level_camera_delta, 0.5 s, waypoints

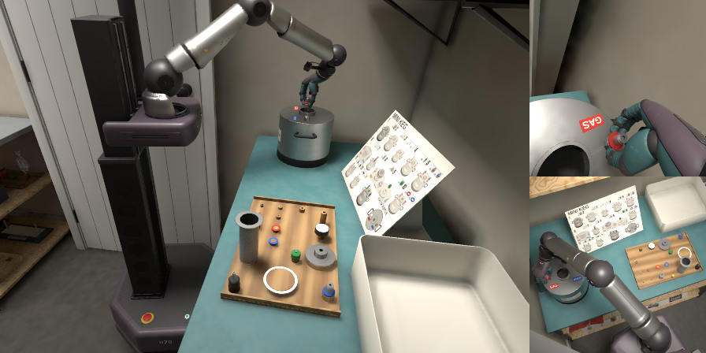R 196 402 1291, 0 100 0, -49 0 87, 22, tips 15 27 124, 24 64 125, 6 63 125, -10 40 62, -21 39 56. Base. Camera 1394, 2 51 86, 100 -4 0

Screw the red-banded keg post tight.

R500500500499625499485t502512497i499492498m500491497r500500496l500501497 B500500500
